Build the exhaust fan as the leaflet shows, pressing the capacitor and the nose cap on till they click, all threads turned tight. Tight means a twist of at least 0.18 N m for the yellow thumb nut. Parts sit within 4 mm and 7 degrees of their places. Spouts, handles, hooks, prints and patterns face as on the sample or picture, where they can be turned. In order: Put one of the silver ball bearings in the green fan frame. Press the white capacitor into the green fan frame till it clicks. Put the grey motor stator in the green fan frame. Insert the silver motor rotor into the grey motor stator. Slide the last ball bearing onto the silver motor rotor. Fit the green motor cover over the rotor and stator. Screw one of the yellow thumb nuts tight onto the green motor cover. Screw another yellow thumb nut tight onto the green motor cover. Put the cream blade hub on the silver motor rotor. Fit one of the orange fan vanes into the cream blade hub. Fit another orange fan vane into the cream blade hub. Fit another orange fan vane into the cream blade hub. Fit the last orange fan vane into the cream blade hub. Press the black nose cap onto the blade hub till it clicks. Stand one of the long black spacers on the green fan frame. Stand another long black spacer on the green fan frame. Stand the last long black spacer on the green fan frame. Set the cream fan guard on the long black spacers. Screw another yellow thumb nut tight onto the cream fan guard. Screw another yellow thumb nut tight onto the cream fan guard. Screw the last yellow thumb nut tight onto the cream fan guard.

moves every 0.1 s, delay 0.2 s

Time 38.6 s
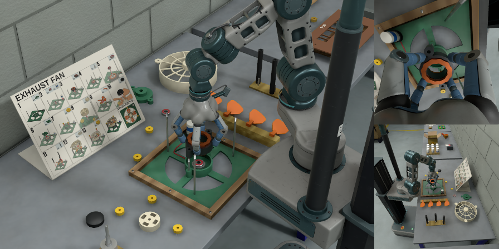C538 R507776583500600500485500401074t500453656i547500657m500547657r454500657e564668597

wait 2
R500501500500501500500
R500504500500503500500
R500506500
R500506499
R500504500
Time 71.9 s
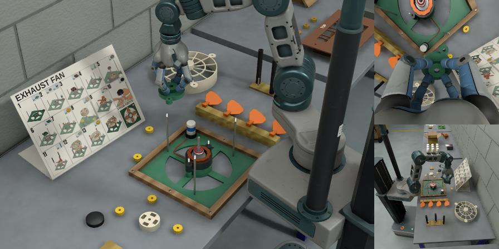C538 R489752617500600501420499560034t500474656i527500657m500527657r473500657e560667602

R523510453499519499500e520497495
R524516454499520500500
R523519455499519500500
R519519462499515499500
R514516472499511499500
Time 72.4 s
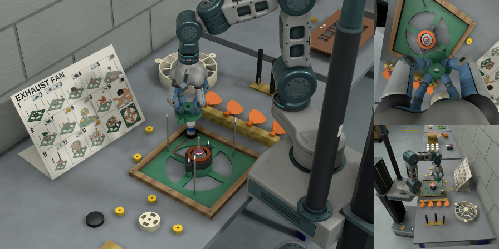C538 R501756595499600501443499582034t500474656i527500657m500527657r473500657e569666599

R508509485499506500500
R503503495500502500500
Rt500512495m500477488
hold
hold
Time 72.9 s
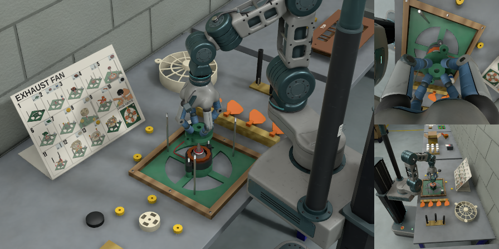C538 R507763583500600500458499591034t500474656i527500657m500527657r473500657e571666598

hold
R500505500499497500500
R500512500499494500500
R500519501
R499522500
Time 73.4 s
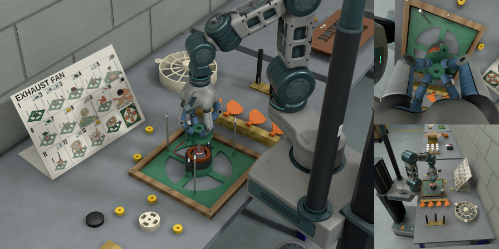C538 R507764583500600500456500590034t500474656i527500657m500527656r473500657e570666598

R500523500
R500522500
R500517500
R500511500
R501505500
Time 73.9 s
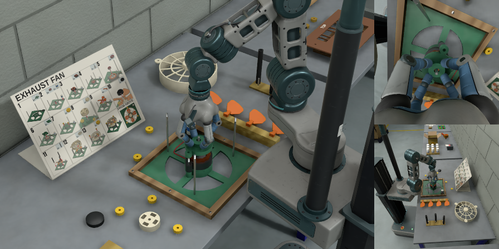C538 R507776583500600500453500589034t500474656i527500657m500527656r473500657e563666596

hold
R500500500
hold
R500501500
R500505500
R500509501
R500507501500501500500
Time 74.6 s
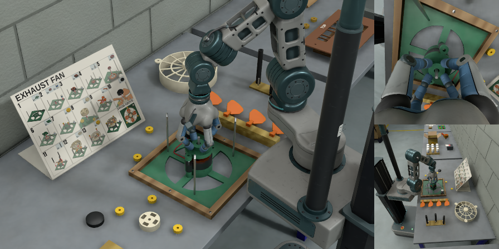C538 R507778583500600500453500589034t500474656i527500657m500527656r473500657e560667595

R500502500500503500500
R500500500501499500500
R500501500501495500500
R500506500500497500500
R500511500500501500500
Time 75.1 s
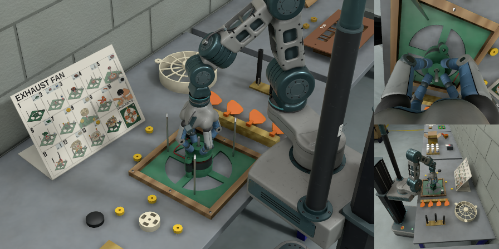C538 R507781583500600500454500589034t500474656i526500656m500527656r473500657e559667595

R500509500500502500500
hold
R500504501500501500500
hold
Rt500515493i473500486m500473485r527500485
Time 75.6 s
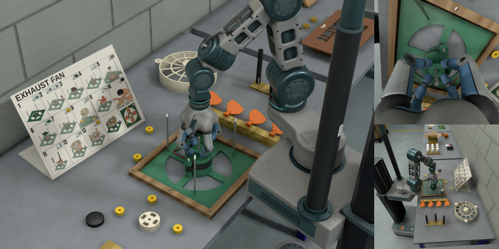C538 R507783583500600500453500588034t500473656i526500656m500527656r473500657e557667595

R500507501t500525487i461500475m500461474r540500474
R500510501t500527485i458500471m500458470r542500470
R500511501t500528484i458500471m500459472r542500471
Rr542500471
Rt500528484i458500471
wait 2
R500505501
R500500501t500522489i466500480m500467481r534500480
Rt500508497i488500495m500488495r512500495
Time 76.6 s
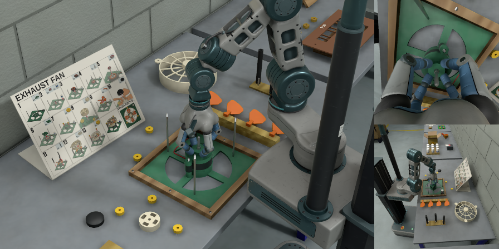C538 R507783583500600500453500588033t500474656i526500656m500526656r474500656e557667595

R500500501500500500500t500499500i501500500m500501500r499500500
Rt500497500i503500500m500503500r497500500
R500500500t500497500i503500500m500503500
R500500500
hold
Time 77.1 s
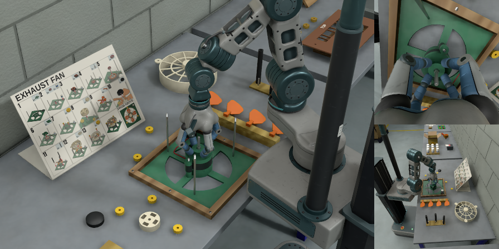C538 R507783583500600500452500588040t500471656i529500656m500529656r471500656e557667595

R500498500r499500500
R500490500t500498500i502500500m500502500r498500500
R500480500t500497501i503500501m500503501r497500501
R500475500i503500501r497500501
R499474500t500498501m500502501
R495475501500497500500
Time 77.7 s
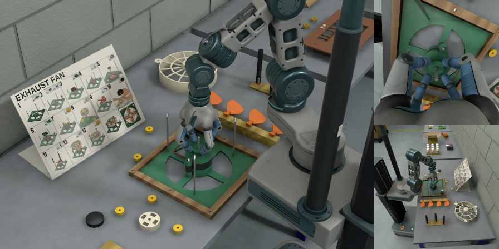C538 R507779583500600500452500588044t500468656i531500657m500531656r469500656e561667595

R488477503500491500500i499500500m500499500r500500501
R473479506500481499500t500503499i494500498m500495498r505500498
R459479509500472499500t500499500i499500500m500499500r501500500
R451479511500467500500t500501500i501500500
R452480512500466500500t500500501i503500501m500502501r498500501
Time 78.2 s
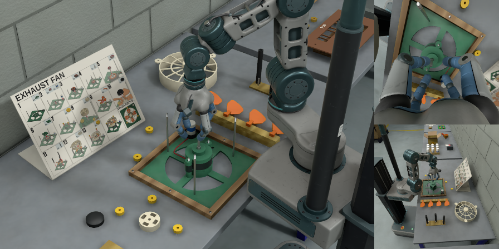C538 R502765584500600500441500580046t500467657i531500657m500532657r468500657e564666596

R457486510501469500500
R461497509501473501500
R467517507500478501500
R472535507500481501500
R474546506500482501500
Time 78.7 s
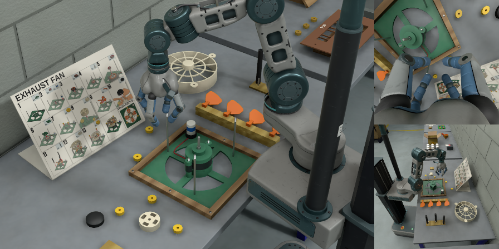C538 R478757590501600500407501535045t500468658i532500657m500532657r468500657e546670595

R475549505501482501500
R476550505501483501500e465527501
R476549505500483501500
R481542505500486501500
R485532504500490501500
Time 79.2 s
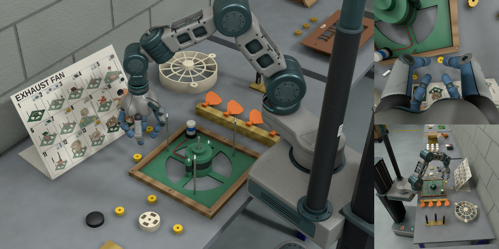C538 R463780593501600500400501502045t500468658i532500657m500532657r468500657e526680594

R492517501500494501500
R498506501
hold
hold
hold
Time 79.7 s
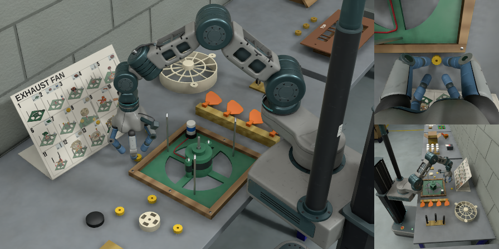C538 R457794595501600500401501486045t500468658i532500657m500532657r468500657e517689595

hold
R500504500
R499509501
R499513501
R500514500
R500509500
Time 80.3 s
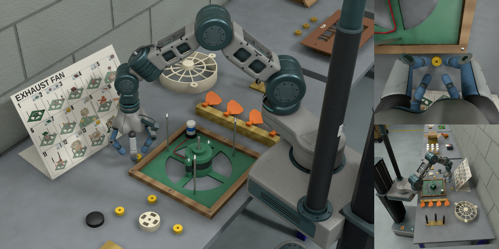C538 R457796595500600500401500486045t500468658i532500657m500532657r468500657e516689595

hold
R500500500
hold
Rt500506500i495500500m500495500r505500500
hold
Rt500506500i495500500r505500500
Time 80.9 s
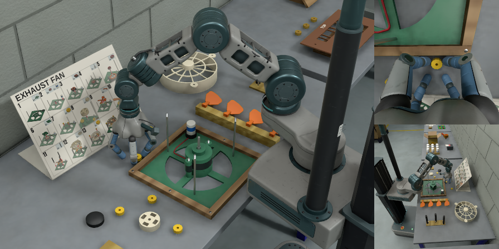C538 R457799595500600500401500486045t500468658i532500657m500532657r468500657e514691595

Ri498500500m500495500r505500500
Rt500500499i500500499m500495500r505500500
Rr505500500
Rm500495500r505500500
Rm500495500r505500500
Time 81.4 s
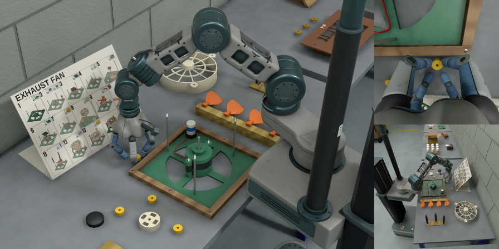C538 R457799595500600500401500486033t500473658i529500658m500525657r475500658e514691595

Ri501500500m500495500r505500500
Rm500495500r505500500
Rm500495500r505500500
Rt500499500m500495500r505500500
Rm500495500r505500500
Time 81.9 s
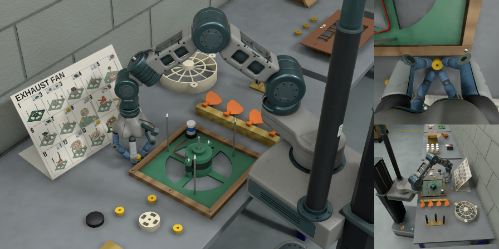C538 R457799595500600500401500486027t500473657i530500657m500518657r482500658e514691595

Rm500495500r505500500
Rm500495500r505500500
Rm500495500r506500500
Rm500494499r506500499
Rt500502499i496500499m500495497r506500497
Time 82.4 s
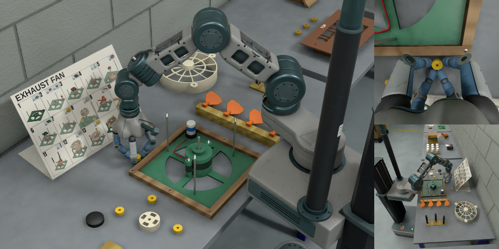C538 R457799595500600500401500486021t500472657i531500657m500512658r488500658e514691595

Rt500508497i488500496m500487492r513500492
Rt500504501i496500501m500495499r505500499
Rt500499501i499500500m500495498r505500498
Rt500502498i494500497m500489494r512500493
Rt500508495i486500493m500482488r519500488
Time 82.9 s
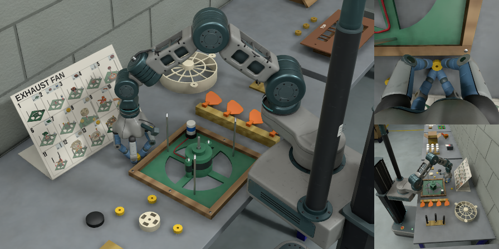C538 R457799595500600500401500486017t500475657i527500657m500510658r490500658e514691595

Rt500510495i485500493m500480487r521500487
Rt500507497i488500495m500487493r514500492
Rt500506498i490500496m500490495r511500494
hold
hold
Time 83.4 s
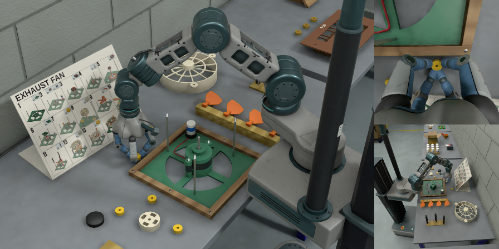C538 R457799595500600500401500486013t500475656i526500656m500507656r494500657e514691595

R503486500i489499495r512499493
R506471500
R510458500i489499495m501490494r511499493
R513452501t500507497i488499495m501489494r512499493
R514449501t500509496i486499494m501487492r514499491
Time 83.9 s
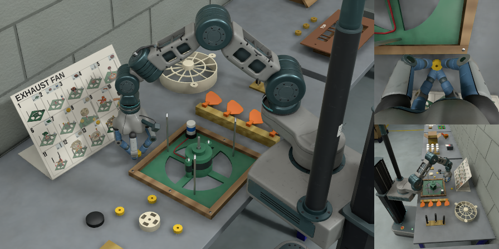C538 R458794595500600500401500486014t500474656i526500656m500507657r493500657e518688595

R516449500t500510496i484498493m501485491r516498490
R521453499t500510496i483498493m501484491r517498490
R528457500i483498493m501485491r516498490
R534465501i483498493m501485491r516498490
R538473501i483498492m501485491r516498490
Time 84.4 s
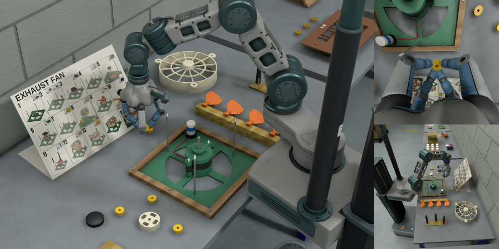C538 R467766595499600500401499486013t500475656i526500656m500507657r494500657e537673596

R542486501i483498492m502485491r516498490
R545498500i483497492m502485491r516497490
R545513500i483497492m502485491r516497490
R543525500500499499500i483497492m502485491r516497490
R543530501t500509496i485497493m502487492r514497492
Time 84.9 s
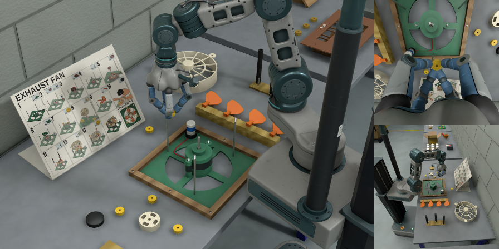C538 R489757595499600500401499486013t500475656i526500656m500507657r494500657e559667598

R542530501t500511495i483497492m502486491r516497490
R535526501i483497492m502486491r516497490
R525520500i483497492m502486491r516497490
R513511500i483497491m502486491r516497490
Rt500507498i488497495m502492496r510497495
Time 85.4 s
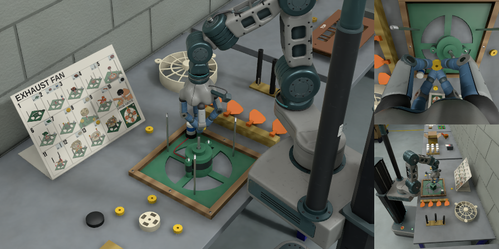C538 R510772595500600500401500485013t500475656i526500656m500507657r494500657e569666600

Ri488497495m502492496r510497495
Rt500507497i488497495m502492496r510497495
Ri488496495m502492495r510496494
Ri488496495m502492495r510496494
Rt500508497i488496495m502492495r510496494
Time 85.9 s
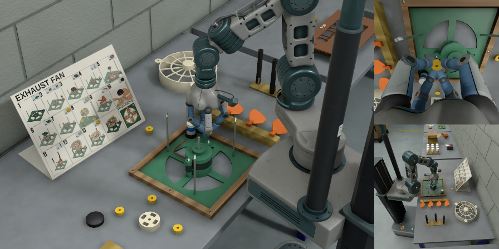C538 R512774595500600500401500485014t500475656i526500656m500507657r493500658e570666600

Ri488496495m502492496r510496494
R501500500i487496495m502492496r510496495
R501504499i487496495m502492496r510496495
R501508499i487496494m503492495r510496494
R501513499i487496494m503492495r510496494
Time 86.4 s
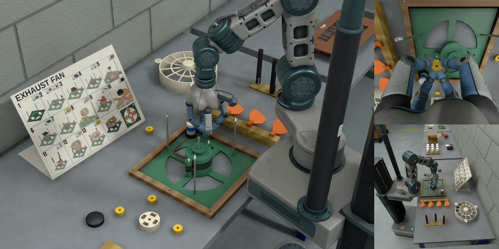C538 R512774595500600500401500485014t500475656i526500656m500508657r493500657e570666600

R500515500i487496494m503492496r510496494
R501513500i487496494m503492496r510496494
R500508500i487496494m503493496r510496494
R500506500i487496494m503493496r510496494
R500505500t500508496i487496494m503493496r510496494
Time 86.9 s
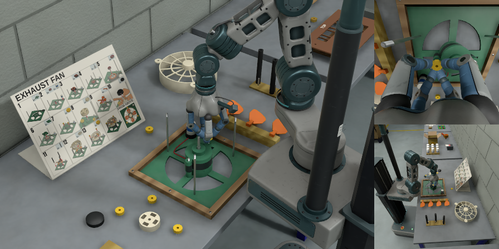C538 R512780595501600500401501485014t500475656i526500656m500508657r493500657e566667600

R500503500i487496494m503493496r509496495
Ri487496494m503493496r509496495
Ri487496494m503493496r509496495
Ri487496494m503493497r509495495
Rt500509496i486496494m503492496r510495494
Rt500509497i487496494m503493497r509495495
Ri487496494m503493496r509495495
Ri487496494m503493496r509495495
Rt500507497i489497496m502494497r508497496
R500499500t500502499i496499499m501498499r503499499
R500498500t500499500i501500500m500501500r499500500
Rt500497500i503500500m500503500r497500500
